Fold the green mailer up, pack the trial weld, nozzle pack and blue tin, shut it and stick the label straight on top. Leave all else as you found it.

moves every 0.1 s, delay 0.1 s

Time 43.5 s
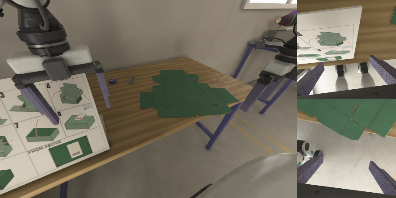C539 R601572333500600500589500545128e625513262 L449558309500600500589500545128e401501252

hold
R499501500
R495503501500500502500
R488507503499501504500e502510506
R480511505499502505500e502516513
R471515507498502507500e502520516
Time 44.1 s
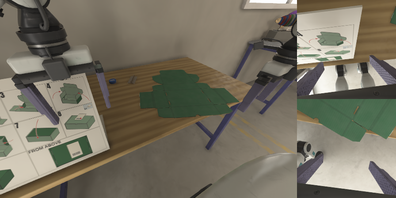C539 R599573333497600500589503545128e625515263 L449558309500600500589500545128e401501252

R461516508497502509500e500523522
R452515508496502510500e498525526
R445513508496501510500e494527532
R438509507496500509500e490526537
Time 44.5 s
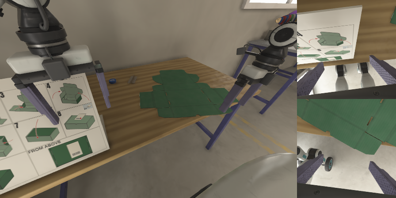C539 R582580337484599496590516541128e625525273 L449558309500600500589500545128e401501252

R433505505495500508500e485521540
R430499502495499506500
R430494498496497504500e474510544 Le500500500
R432489495497497502500e470502542
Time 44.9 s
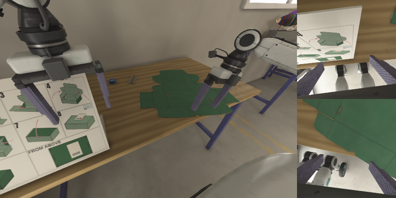C539 R553582339473596489587529540128e618535291 L449558309500600500589500545128e401501252

R437485492499497499500e467493539 Le500498500
R443484489500497497500e464487535
R450482488502498496500e464481530
R458483487503499494500e466477524
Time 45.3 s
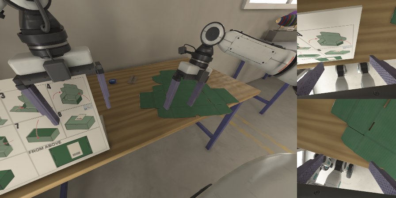C539 R525576336476596485585529543128e603533309 L449558309500600500589500545128e401501251

R465485487504499494500e468478519
R472487489505500494500e473478513
R479489490505501494500e476478509
R485491492504501495500e480480505
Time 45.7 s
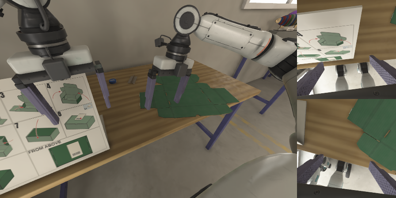C539 R509570331486599491587517546128e589522318 L449558309500600500589500545128e401501251

R490494494503500496500e486486503
R494496497502500498500e491490501
R497498499
hold
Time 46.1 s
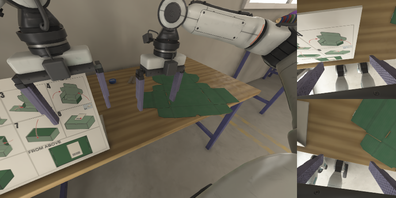C539 R504567328492600496589509545128e582515320 L449558309500600500589500545128e401501251

hold
B500500499
B500500494
R500500500 B500500487
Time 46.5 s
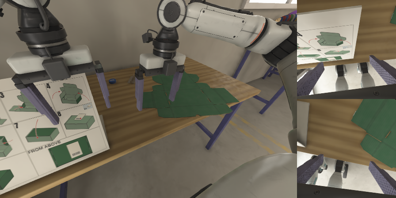C539 R504566328492600496589509545128e582515320 L449558309500600500589500545128e401501251

B500500481
B500500475
B500500468
R501500500 L501500500 B500500462
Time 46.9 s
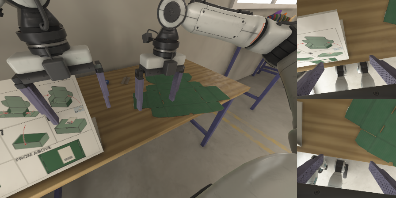C539 R504566328492600496589509545128e580515321 L449558309500600500589500545128e401501250

B500500456
B500500451
B500500446
L500500501 B500500441
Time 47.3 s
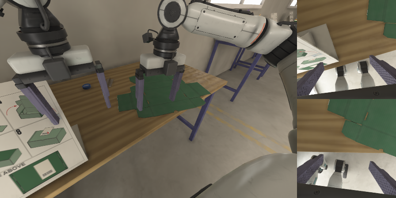C539 R504566328492600496589509545128e582515320 L449558309500600500589500545128e402501252

B500500436
R501500500 L501500500 B500500432
B500500429
B500500426
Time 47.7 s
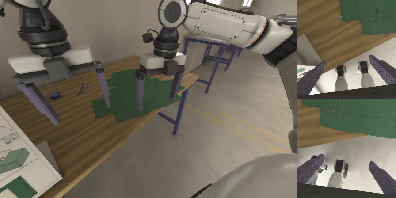C539 R504566328492600496589509545128e579515322 L449558309500600500589500545128e401501249

B500500423
B500500421
B500500419
B500500418
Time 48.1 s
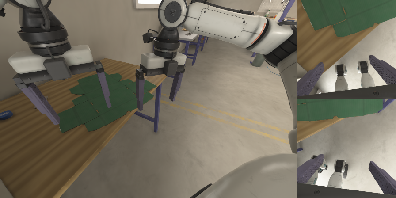C539 R504566328492600496589509545128e579515322 L449558309500600500589500545128e401501248

B500500417
B500500417
B500500417
B500500418
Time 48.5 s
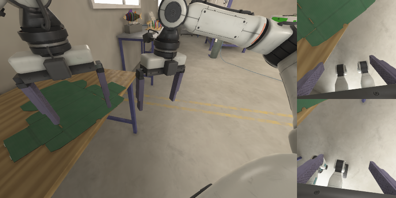C539 R504566328492600496589509545128e579515322 L449558309500600500589500545128e401501248

B500500419
B500500421
B500500424
B500500427
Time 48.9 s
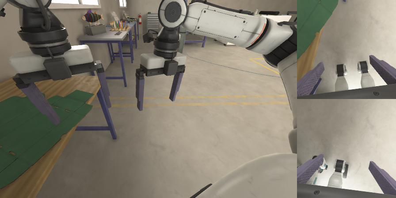C539 R504566328492600496589509545128e579515322 L449558309500600500589500545128e401501249

B500500430
B500500434
B500500438
B500500442
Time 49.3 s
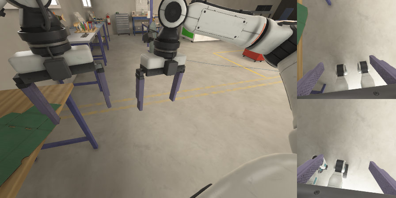C539 R504566328492600496589509545128e580515321 L449558309500600500589500545128e401501249

B500500447
B500500453
R499500500 L499500500 B500500459
B500500464
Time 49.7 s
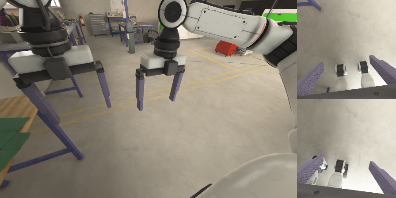C539 R504566328492600496589509545128e580515321 L449558309500600500589500545128e401501250

B500500470
B500500477
B500500483
R499500500 L499500499 B500500489
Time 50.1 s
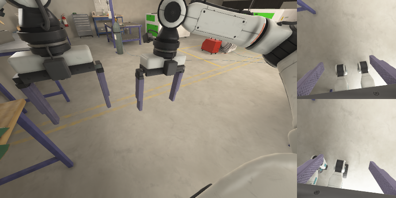C539 R504566328492600496589509545128e581515320 L449558309500600500589500545128e401501251

hold
B505500500
B513500501
B522500500
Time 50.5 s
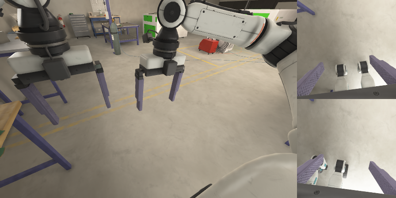C538 R504566329492600496589509545128e582515320 L449558309500600500589500545128e402501251

B531500500
B539500500
B547500499
B553500499
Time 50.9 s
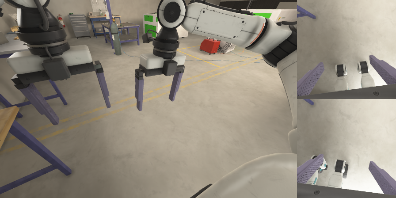C539 R504566329492600496589509545128e582515320 L449558309500600500589500545128e401501252

B558500500
B562500500
B565500500
B567500500
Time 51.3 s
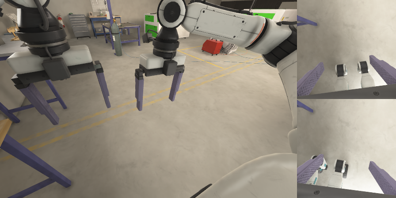C539 R504566328492600496589509545128e583515317 L449558309500600500589500545128e403501248

B568500500
B568500500
B566500500
B563500499
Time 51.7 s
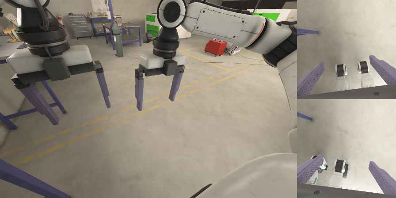C539 R504566328492600496589509545128e583515316 L449558309500600500589500545128e403501248

B558500499
B553500500
B547500500
B540500500
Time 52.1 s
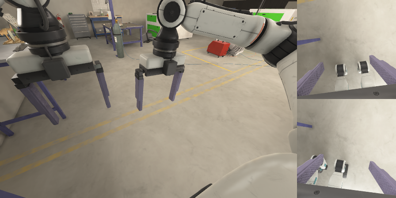C539 R504567328492600496589509545128e583515317 L449558309500600500589500545128e403501249

B532500500
B523500500
B514500500
hold
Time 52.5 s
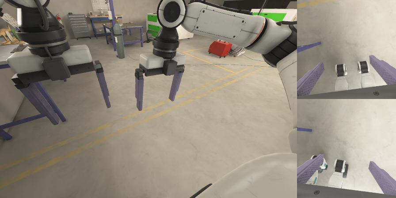C539 R504567328492600495589509545128e582515319 L449558309500600500589500545128e402501251

B501500504
B500500510
B500500517
B500500524
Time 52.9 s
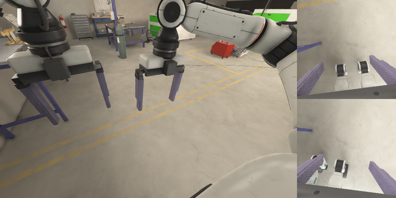C539 R504566328492600496589509545128e582515320 L449558309500600500589500545128e401501251

B500500531
R499500500 L499500500 B501500538
B501500544
R499500500 B500500550
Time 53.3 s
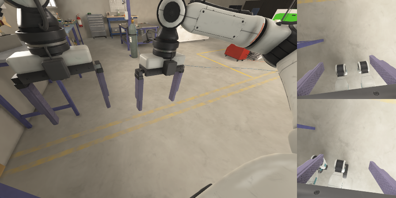C539 R504566328492600496589509545128e583515318 L449558309500600500589500545128e402501253

B500500556
B500500561
B500500565
B500500569
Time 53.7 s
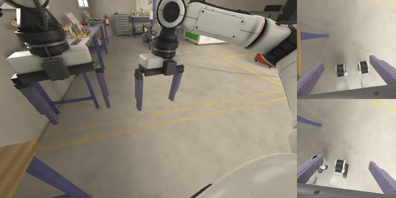C539 R503566328492600496589509545128e584515318 L449558309500600500589500545128e402501254

L499500499 B500500573
R499500500 B500500576
B500500579
B500500581
